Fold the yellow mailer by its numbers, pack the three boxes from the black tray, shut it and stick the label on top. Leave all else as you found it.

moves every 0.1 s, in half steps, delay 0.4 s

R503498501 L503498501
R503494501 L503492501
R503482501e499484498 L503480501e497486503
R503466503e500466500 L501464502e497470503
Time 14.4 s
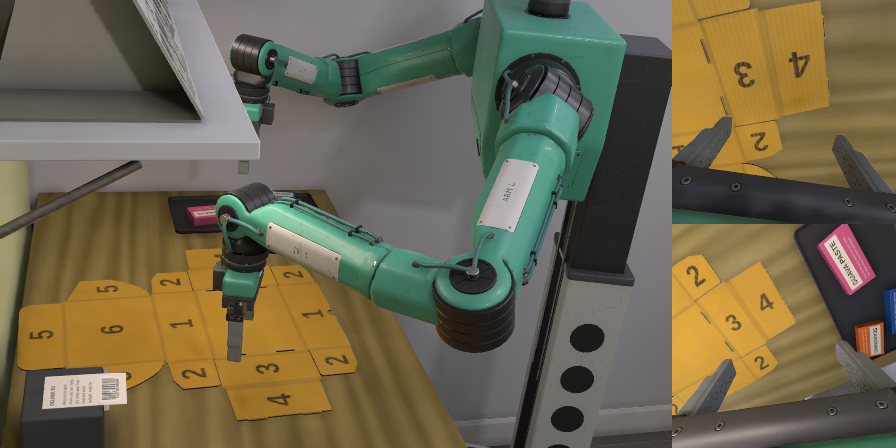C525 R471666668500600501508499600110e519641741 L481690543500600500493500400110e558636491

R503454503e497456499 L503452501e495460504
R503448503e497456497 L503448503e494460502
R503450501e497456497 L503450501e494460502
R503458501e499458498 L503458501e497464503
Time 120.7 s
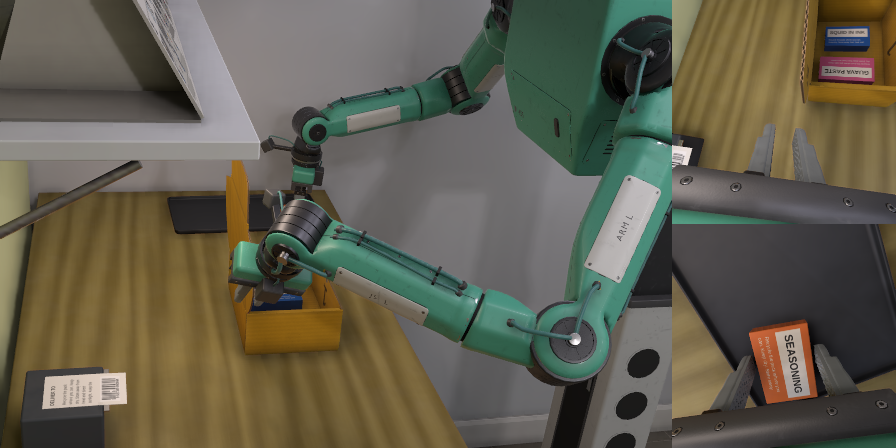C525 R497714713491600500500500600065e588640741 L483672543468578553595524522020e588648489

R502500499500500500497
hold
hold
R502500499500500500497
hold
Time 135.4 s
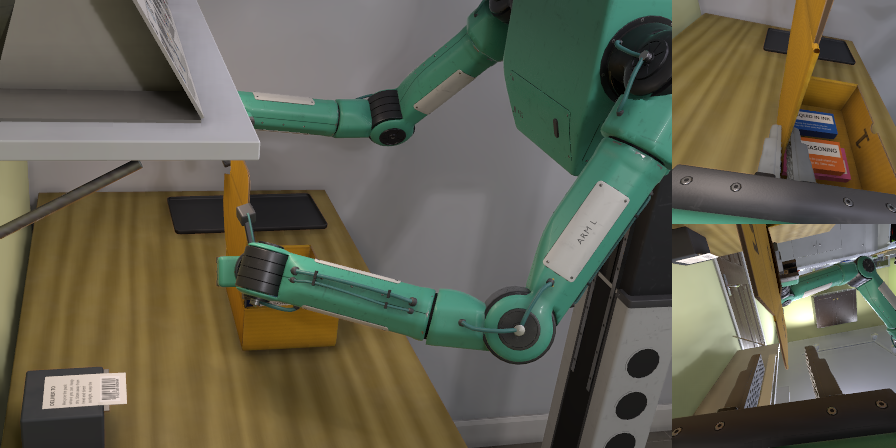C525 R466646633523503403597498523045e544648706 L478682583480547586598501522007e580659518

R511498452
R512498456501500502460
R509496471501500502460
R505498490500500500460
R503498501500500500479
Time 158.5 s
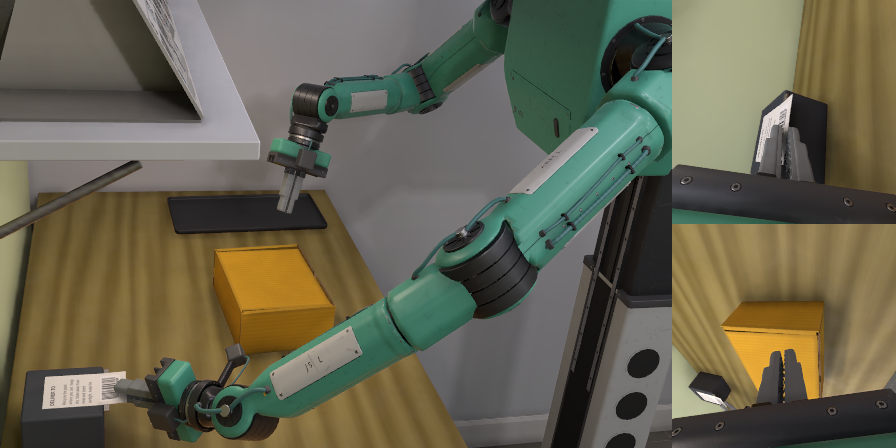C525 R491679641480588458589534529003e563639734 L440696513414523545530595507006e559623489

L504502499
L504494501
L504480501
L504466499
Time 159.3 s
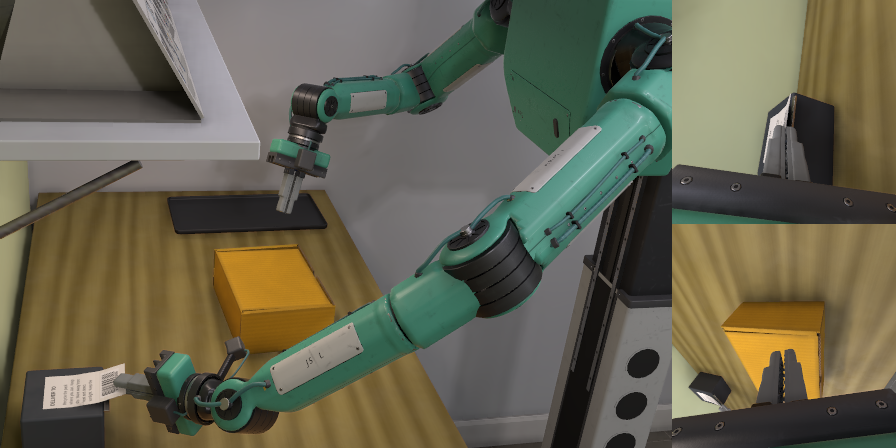C525 R491679641480588458590534529003e563639734 L440691512414523545530595507000e560620485

L547452575501498502500
L549472581
L549488581
L548496579
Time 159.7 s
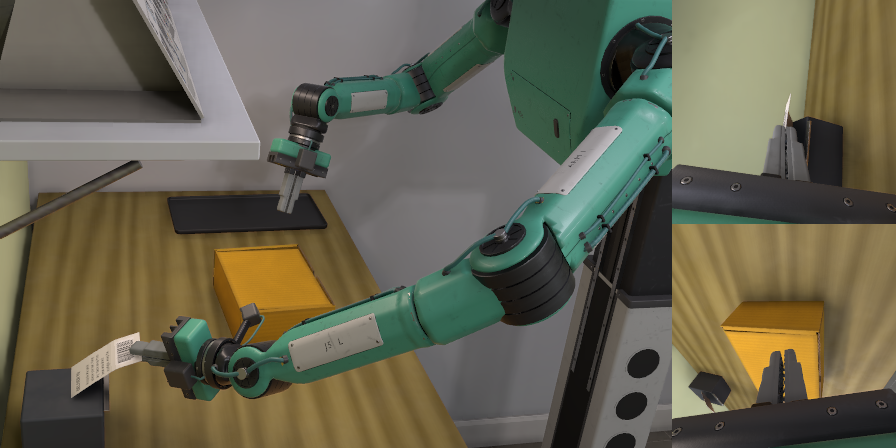C525 R491679641480588458589534529003e563639735 L447680523414524544530595507000e570618475

L543496570
L542496566501498502500e568604587
L546496571501496502500e565592596
L551496580e560580600
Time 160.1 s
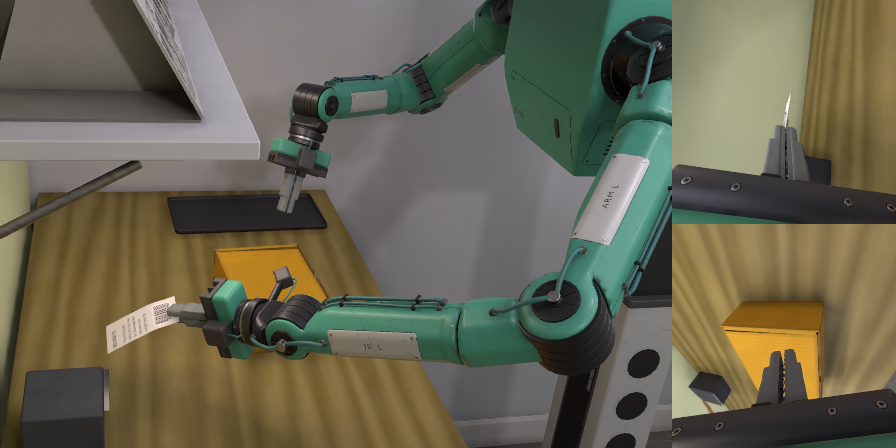C525 R491679641480588458590534529003e563639734 L457677540413524544530595508000e587639480

L555496585e558568603
L555498585500496500500e554556602
L552498584e551544599
L552498584
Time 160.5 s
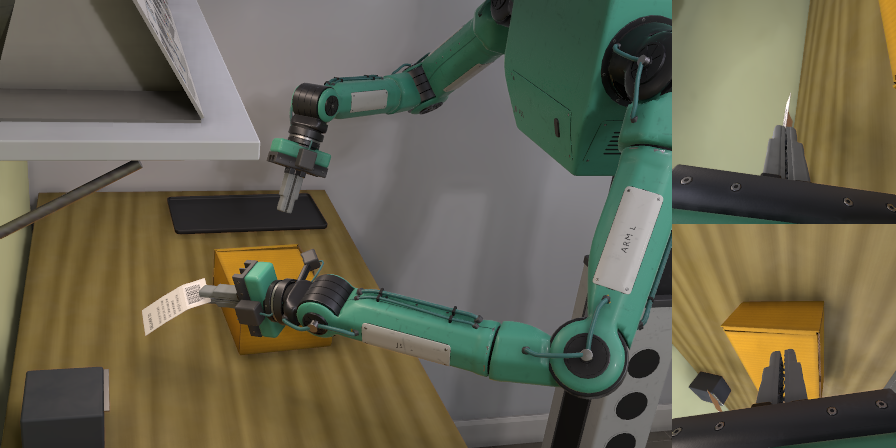C525 R491679641480588458589534529003e563639734 L467677557413524543530595508000e603660500

L553498586501498502500
L555498587
L555496585502498499500
L555498587502498499500
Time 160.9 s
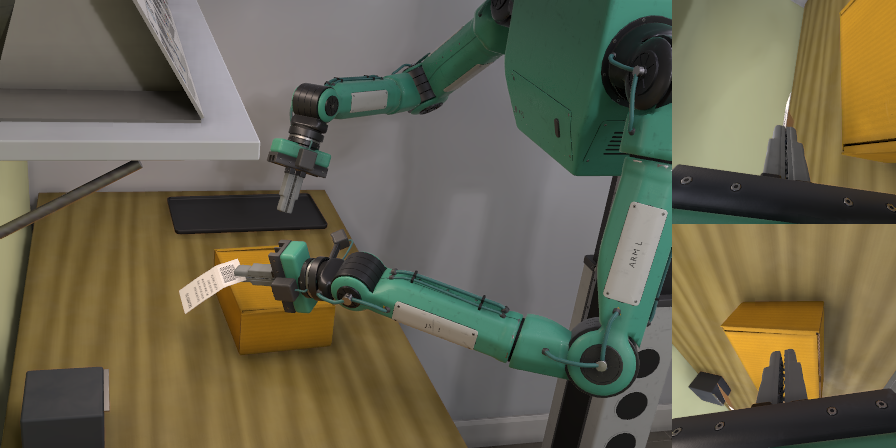C525 R491679641480588458589534529003e563639734 L479677575412524541530595508000e615671522

L555498585501498502500
L550496578500498500500
L529496543
L510498511
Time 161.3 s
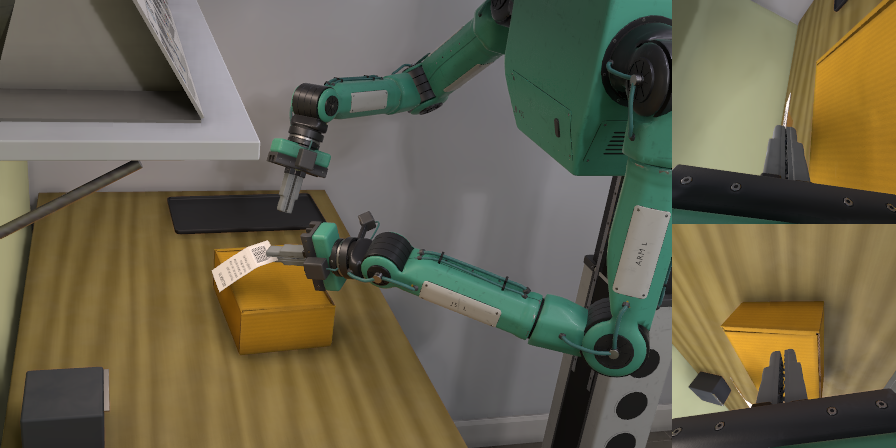C525 R491679641480588458589534529003e563639734 L490677595411524540529595509000e628674545

hold
L501500496
hold
hold
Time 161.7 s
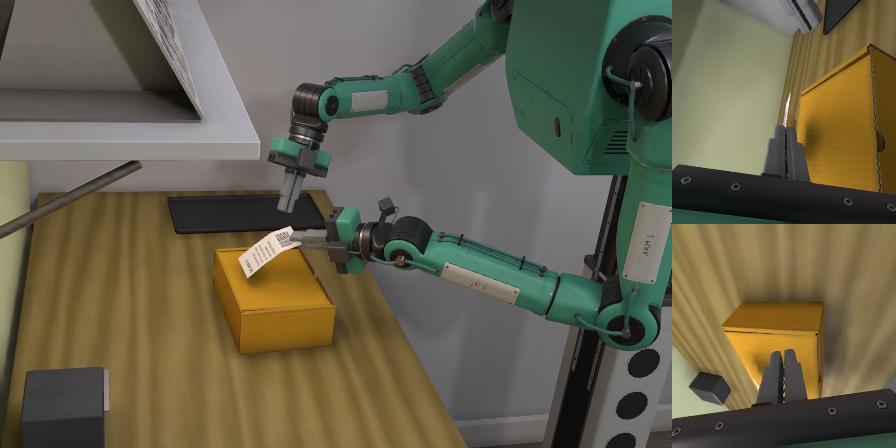C525 R492679642480588458589534529003e563639734 L497677606411524539529595509000e635673557

R497500478 L501510497
R482506441 L496530493
R473510416e454538429 L499542492
R471512410 L509544497
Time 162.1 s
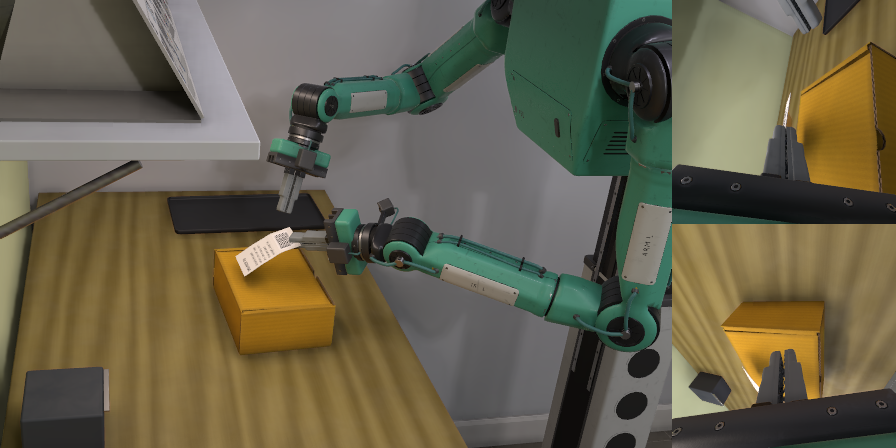C525 R491679641480588458589534529003e563639734 L497677605411524539529595509000e635673557

R475510414 L518542504
R478510419 L519542506
R489516430 L514530504
R503524442 L507512502
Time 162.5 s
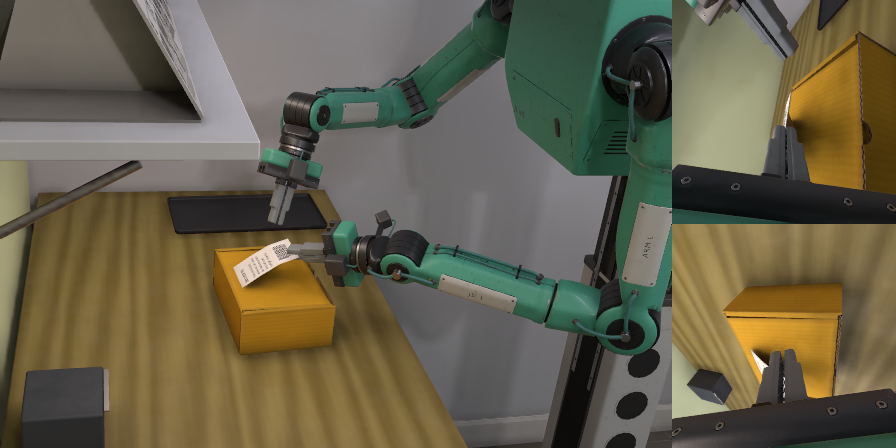C525 R486682626480588458590534529003e554646720 L497685605411524539529595510000e635673554

R513530453
R517530458
R513532470
R508536487 L504498499501500502510
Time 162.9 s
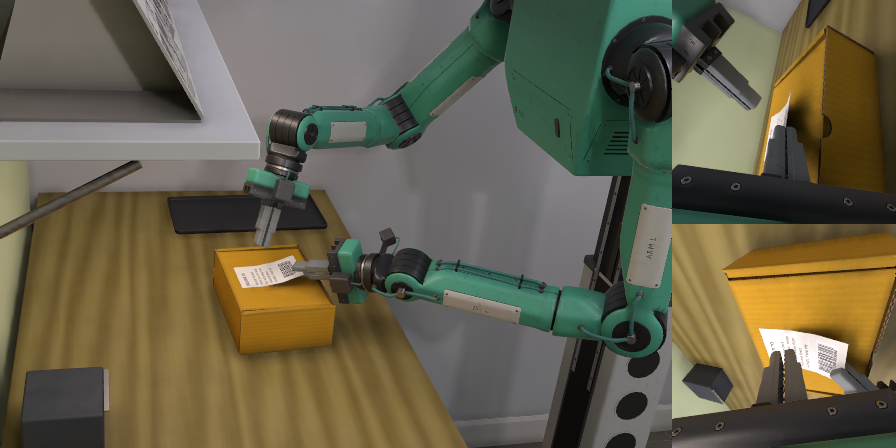C525 R483686610480588458590534529003e549652706 L499692606411524539529595510000e636673554

R503528497e502502499
Re497498503 L504498501500500500500
hold
hold
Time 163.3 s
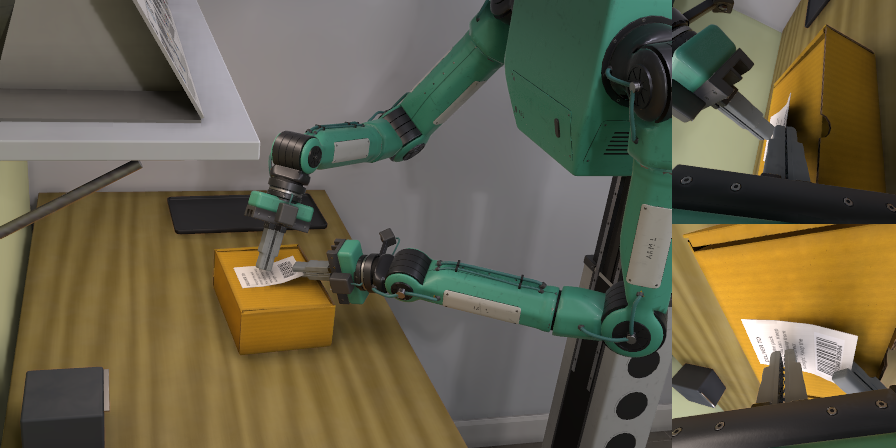C525 R485694604480588458590534529003e551655701 L499692605411523539529595510010e636673554

hold
L499498498
hold
hold
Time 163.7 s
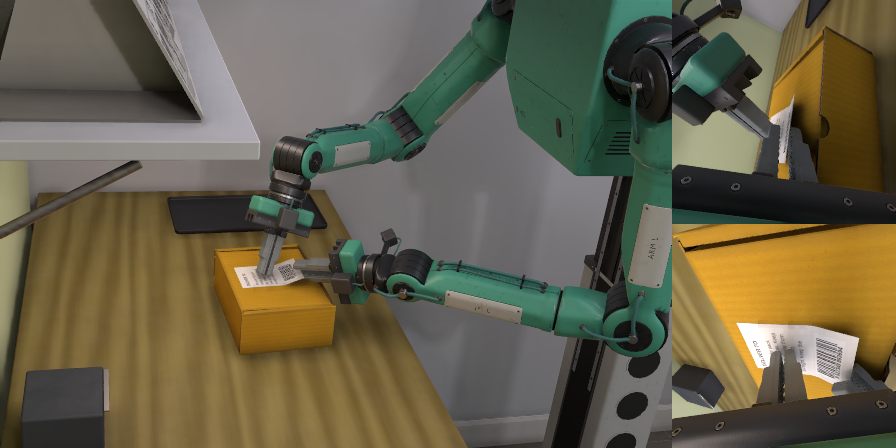C525 R485694604480588457589535528003e551655701 L500692606411523539529595510010e636673554

hold
L497500499
hold
hold
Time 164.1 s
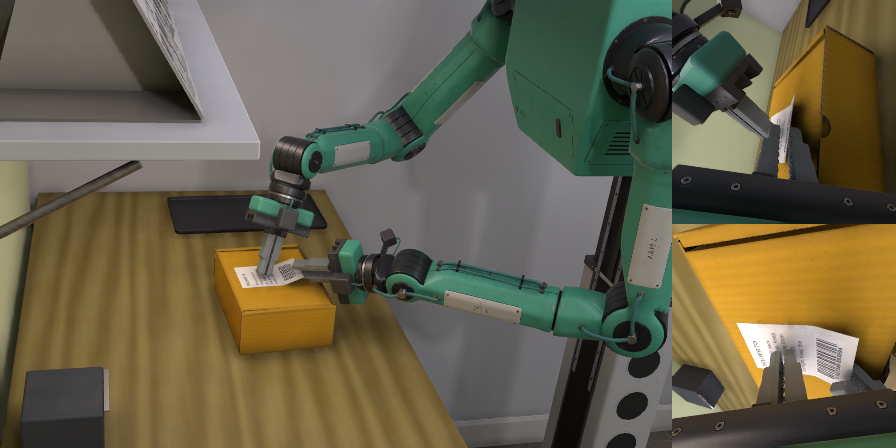C525 R485694604480588457589535528003e551655701 L500692606411523539529595510010e636673554

hold
L525496506
L547494513
L556494517
L555490513
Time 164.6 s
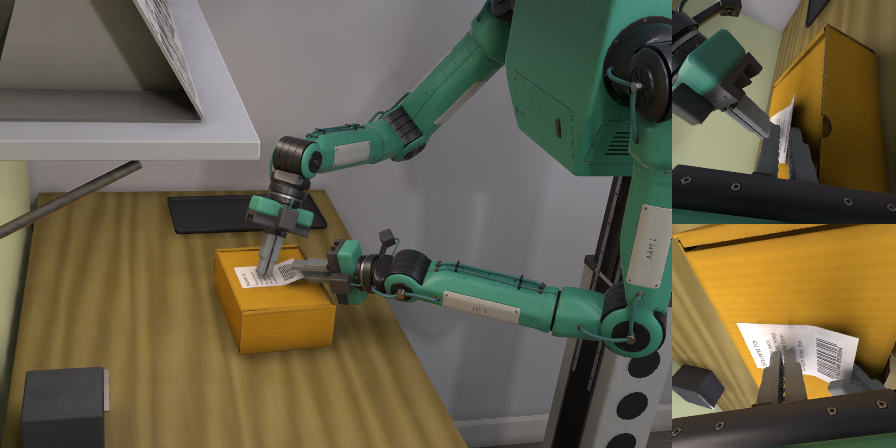C525 R485694604480588457589535528003e551655701 L499692606411523539529595510010e636673554

L559464499e559486501
R503508501 L562438479500500500540e566484488
R503490501 L553440457500500500540e555486469
R498470501 L540456444500500500540e539492453
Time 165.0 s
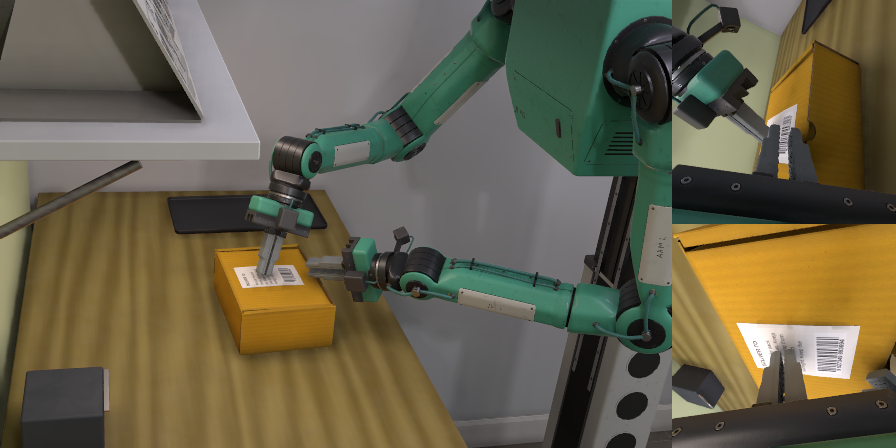C525 R485694604479588457589535528003e550655701 L509691608411523539529595510010e647671557

R476470491 L534464438501500502525e531492443
R459490485 L531468443e528490446
R470514487 L519478464e516494467
R492528496 Le503498490
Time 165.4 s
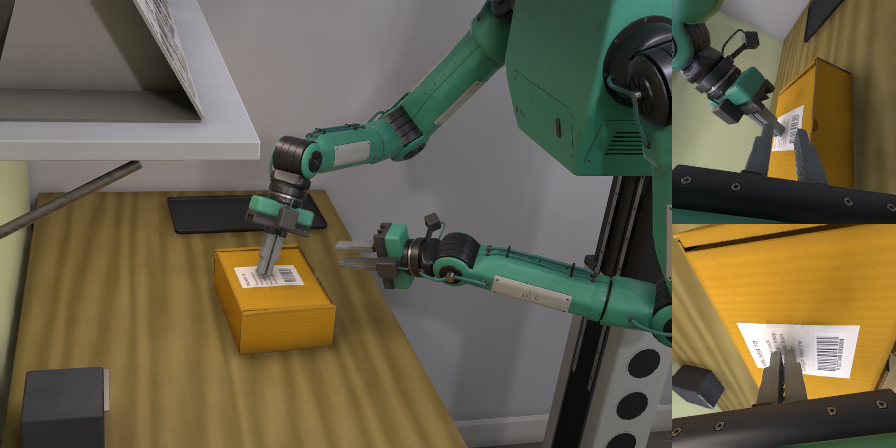C525 R485692604480588458590534529003e550654701 L521680603411524539530595509045e659669551

R503520501
R503504503 L503500503
R503486503
R508470504
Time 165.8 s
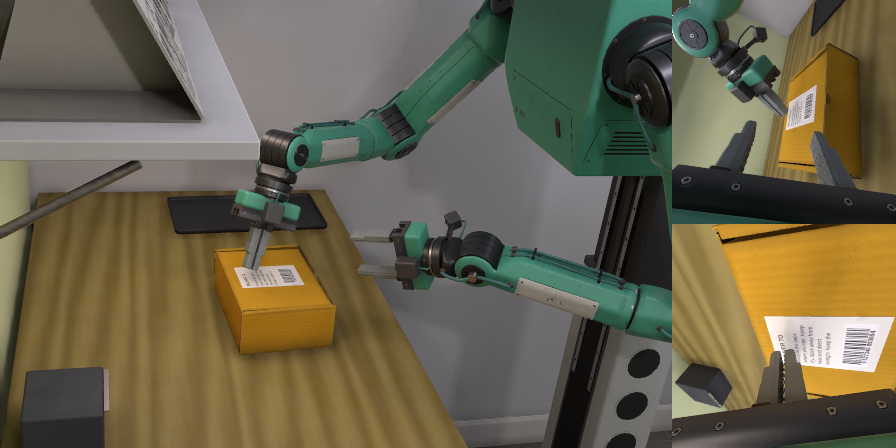C525 R478693601480588458590534529003e547654697 L525674593411523539529595510059e663667543

R539474514
R576490525 L502498499
R595496531
R590500528
